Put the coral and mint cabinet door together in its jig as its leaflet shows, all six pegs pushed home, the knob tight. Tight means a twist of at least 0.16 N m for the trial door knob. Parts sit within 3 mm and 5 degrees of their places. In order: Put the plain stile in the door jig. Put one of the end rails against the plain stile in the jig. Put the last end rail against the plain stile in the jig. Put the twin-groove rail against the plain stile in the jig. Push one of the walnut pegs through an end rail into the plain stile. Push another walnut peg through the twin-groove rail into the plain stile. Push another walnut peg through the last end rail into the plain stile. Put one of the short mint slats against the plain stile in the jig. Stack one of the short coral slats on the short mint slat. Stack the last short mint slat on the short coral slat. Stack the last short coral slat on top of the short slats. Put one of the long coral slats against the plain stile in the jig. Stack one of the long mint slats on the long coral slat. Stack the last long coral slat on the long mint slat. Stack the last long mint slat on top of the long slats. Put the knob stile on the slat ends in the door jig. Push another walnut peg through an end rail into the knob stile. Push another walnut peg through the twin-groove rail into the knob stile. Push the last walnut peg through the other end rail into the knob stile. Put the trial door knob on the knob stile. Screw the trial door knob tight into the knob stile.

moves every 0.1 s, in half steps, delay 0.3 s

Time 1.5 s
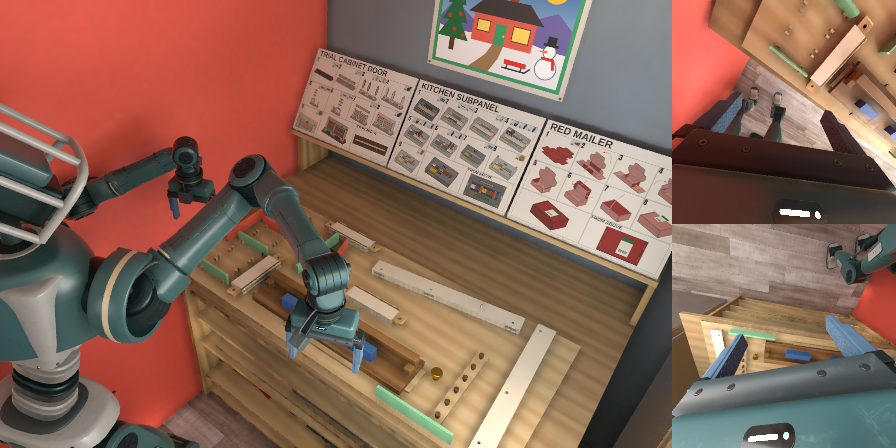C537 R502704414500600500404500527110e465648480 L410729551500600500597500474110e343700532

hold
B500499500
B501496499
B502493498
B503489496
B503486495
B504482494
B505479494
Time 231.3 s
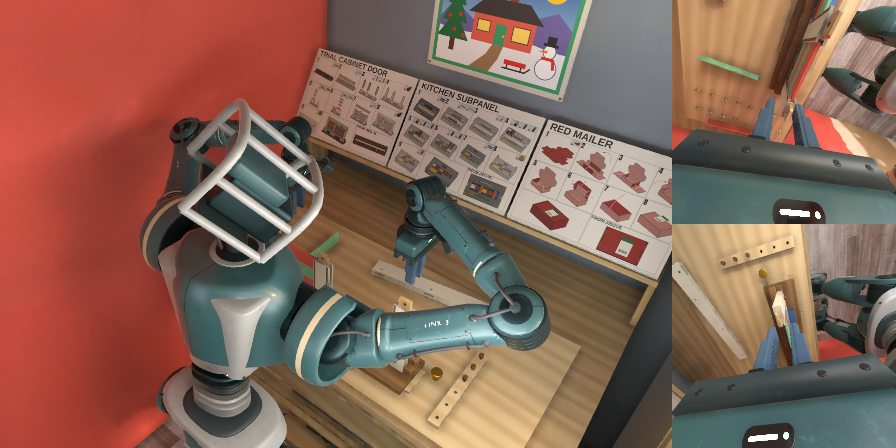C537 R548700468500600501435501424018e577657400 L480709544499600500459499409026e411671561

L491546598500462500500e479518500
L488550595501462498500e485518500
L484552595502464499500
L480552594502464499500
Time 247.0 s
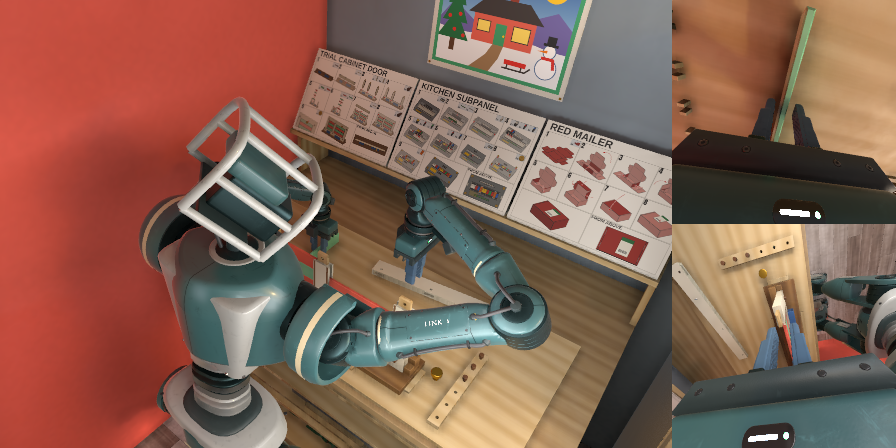C537 R548700468500600501435501424018e577657400 L494780582499600500580500440026e426701561

hold
hold
hold
hold
L500494500
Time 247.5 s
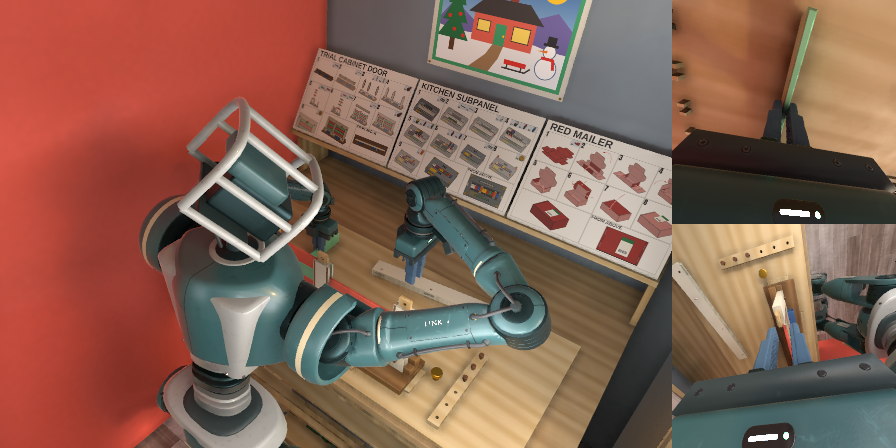C537 R548700468500600501435501424018e577657400 L494780582499600500580501440007e426701561

L500484500
L500470500
L500460500e493478504
L500452500e490470505
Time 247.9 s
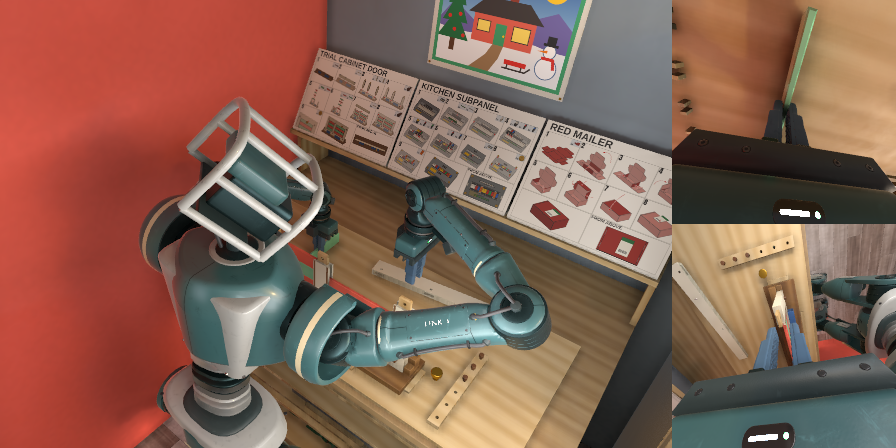C537 R548700468500600501435501424018e577657400 L494778582499600500580500440007e426701562

L500448500
L500458500
L500478500
hold
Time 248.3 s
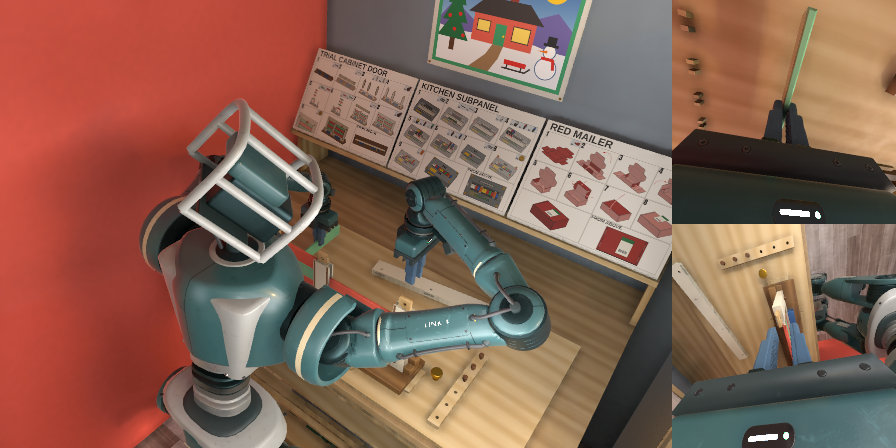C537 R548700468500600501435501424018e577658400 L494767582499600500580500440007e424695563

hold
L509486478500514500500
L521470452500526500500
L527460439500534500500
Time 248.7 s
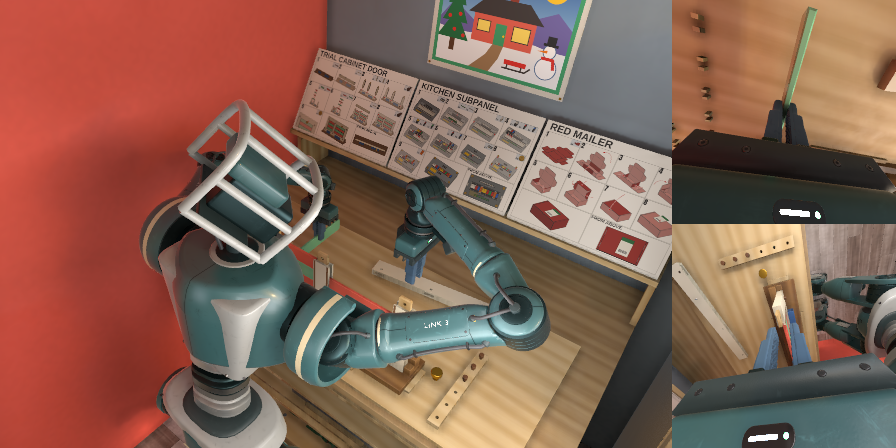C537 R548700468500600501435501424018e577657400 L494766582499600500579501439007e424694563

L527460437500536500500
L528458433500536500500
L527458433498536499500e523478499
L528456433498538499500e523476499
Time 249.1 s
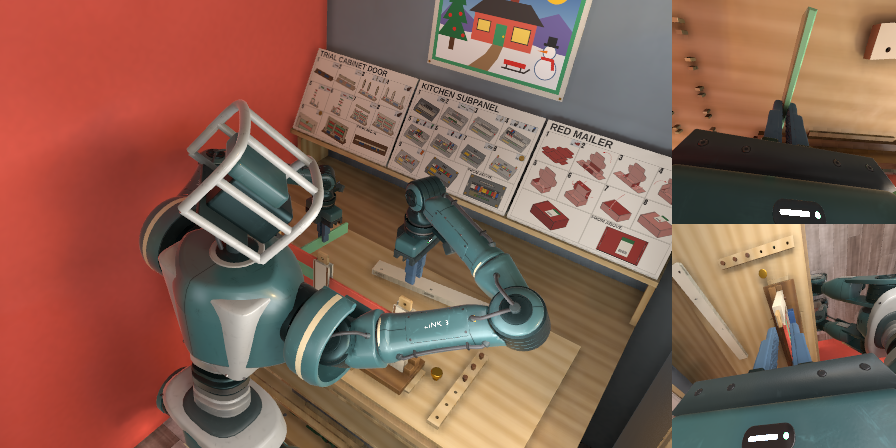C537 R548700468500600501435501424018e577657400 L499757569499600500561501421007e425691563

L528458435500536500500e528476496
L528460435500536500500
L527458433500536500500
L527458433500536500500
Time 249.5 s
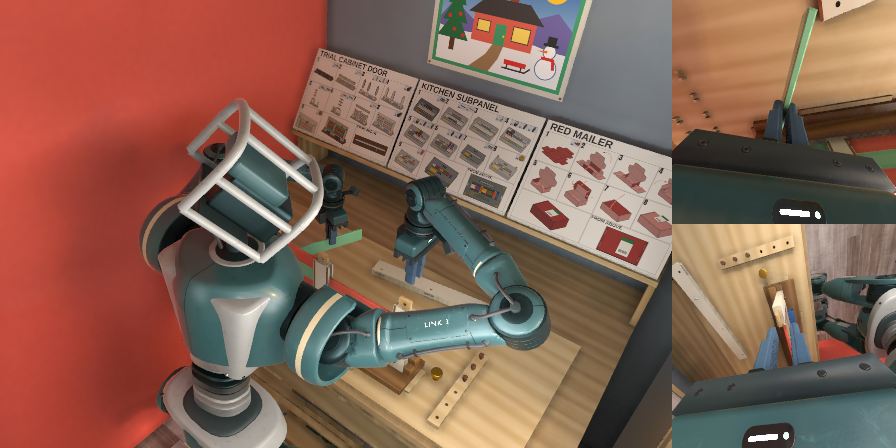C537 R548700468500600501435501424018e577657400 L505748554500600500537500407007e431687562

L528458433498536499500
L530458434498538499500
L528458433500538500500
L527458433500536500500
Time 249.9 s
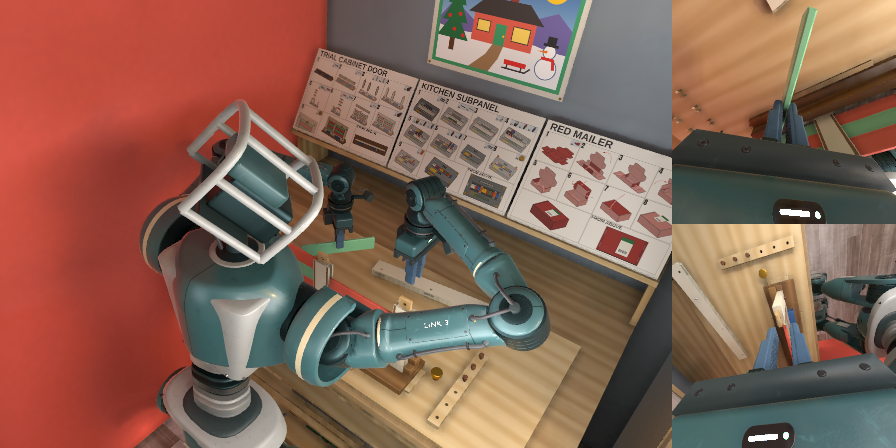C537 R548700468500600501435501424018e577657400 L510740542500600500515500401007e438683561

L526458435500536500500e546472480
L528458435500536500500
L528458433500536500500
L528460433500536500500
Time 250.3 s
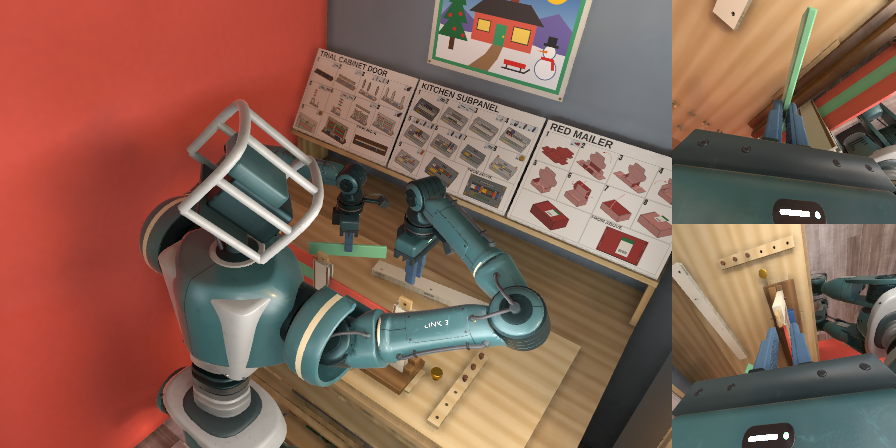C537 R548700468500600501435501424018e577657400 L517730526500600500483500401007e447678557

L528458435500536500500
L528458435500538500500
L528458435499536498500
L525462439498532499500
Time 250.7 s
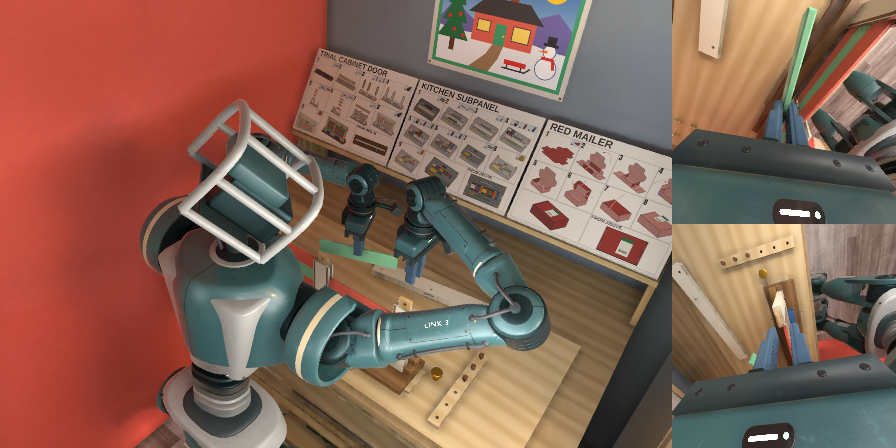C537 R548700468500600501435501424018e577657400 L522722513500600500461500408007e458673551

L522468448500528500500
L513482471500518500500
L503494489
hold
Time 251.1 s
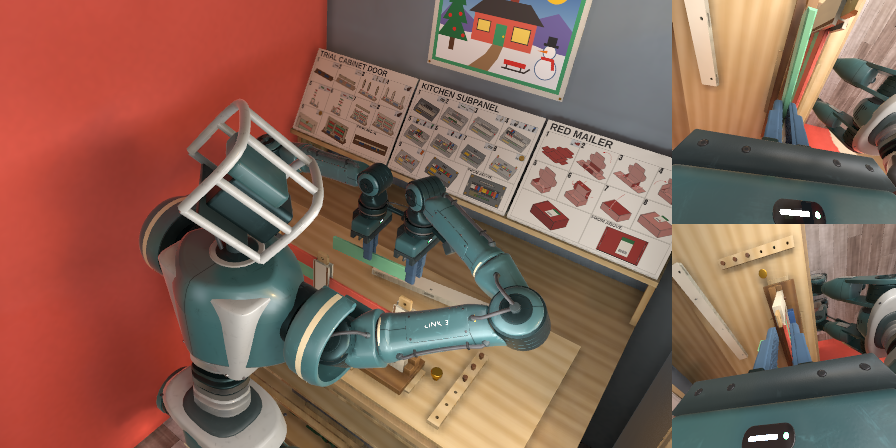C537 R548700468500600501435501424018e577657400 L528713500500600500438500422007e467670544

hold
L482504482e495494503
L469508465500498500500e495494503
L470520468e497502503
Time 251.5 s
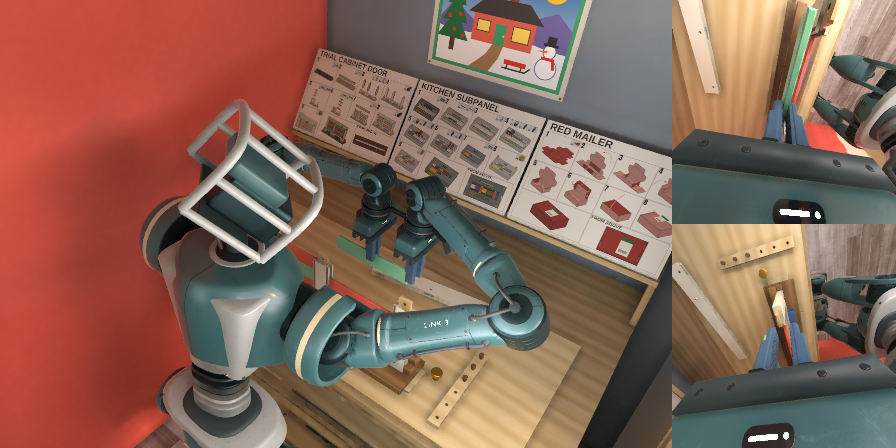C537 R548700468500600501435501424018e577657400 L528713499500600500437500422007e468670543

L482530482
L493536494
L499534498
L498528499
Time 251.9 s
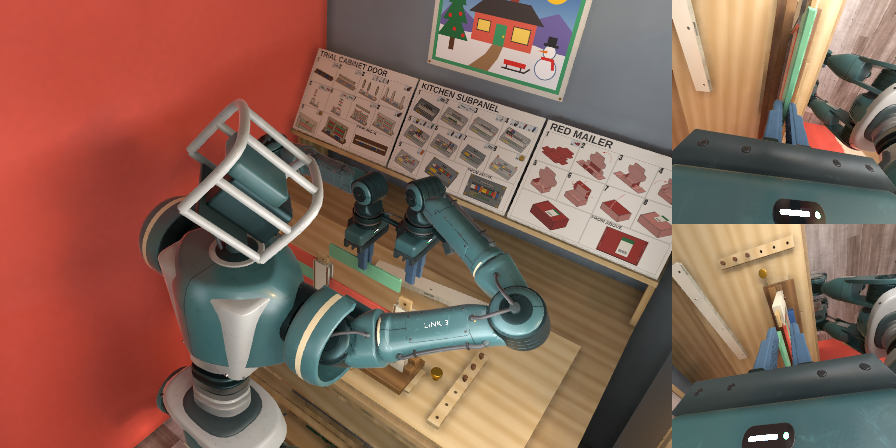C537 R548700468500600501435501424018e577657400 L522717493500600500438500422007e467670544

L500522500
L500518500
L500516500
L500510500
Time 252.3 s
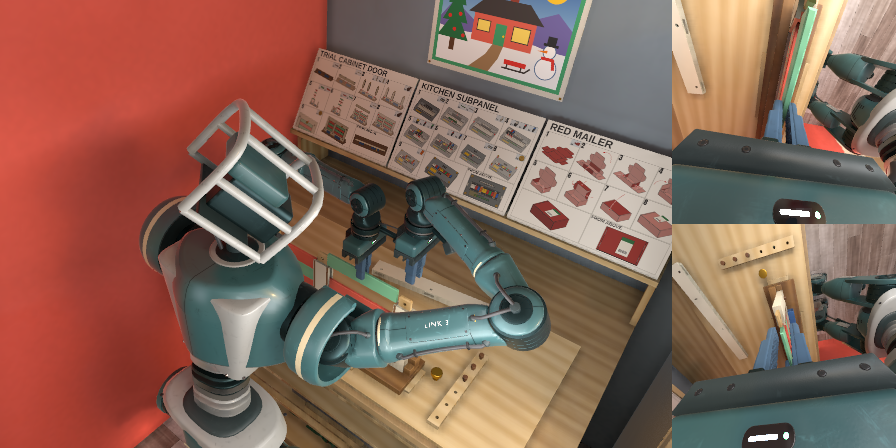C537 R548700468500600501435501424018e577657400 L522724493500600500438500422007e467673544

hold
hold
L500518500
L500534500
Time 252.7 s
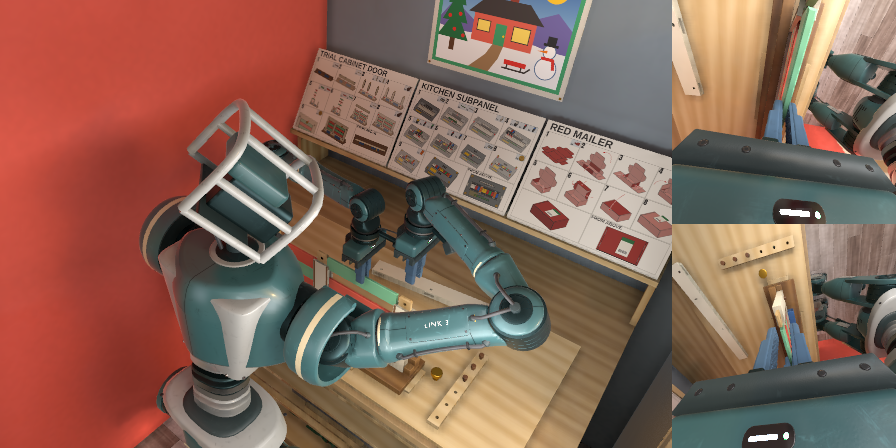C537 R548700468500600501435501424018e577657400 L522726493500600500438500422007e468675544

L500530500
L500518500
L500514500
L500512500
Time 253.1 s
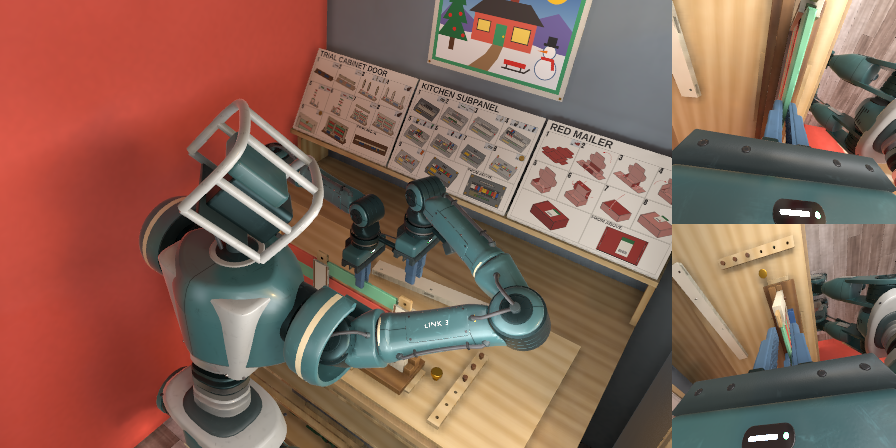C537 R548700468500600501435501424018e577657400 L522731493500600500438500422007e468677545

L500508500
hold
hold
L499502502501500498511
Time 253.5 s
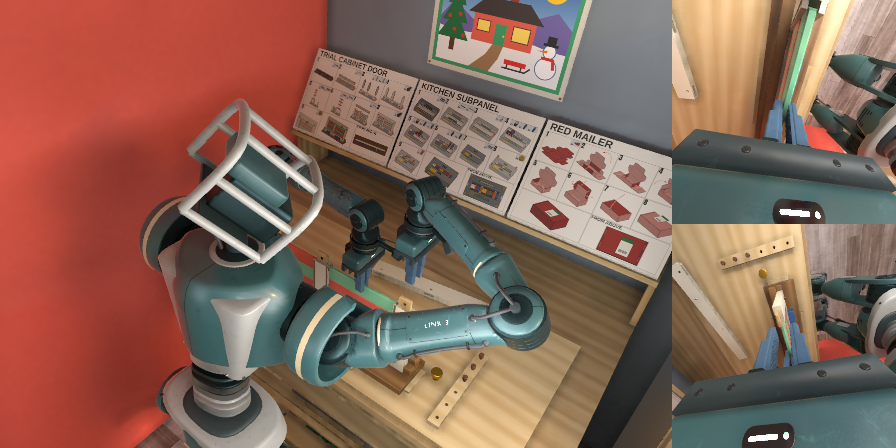C537 R548700468500600501435501424018e577657400 L522733493500600500438500422007e468678545

hold
hold
hold
L500494500
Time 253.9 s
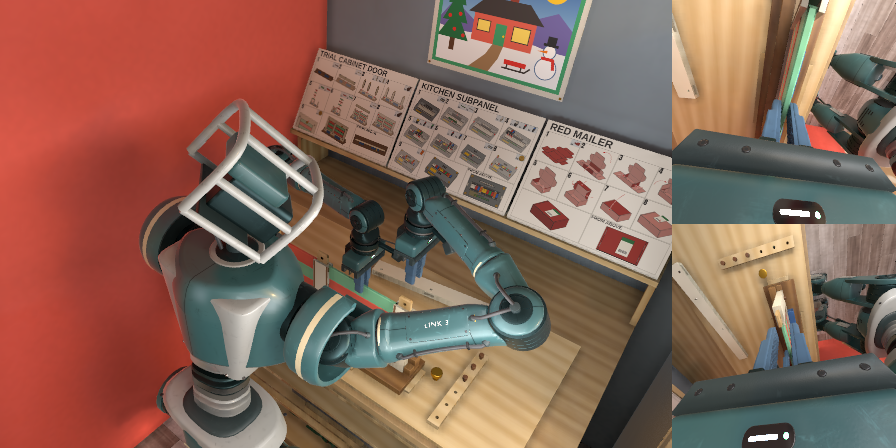C537 R548700468500600501435501424018e577657400 L522733493500600501438501422018e468678545

L495464503
L484432510e484460506
L458430527e458460523
L432444546e432472540
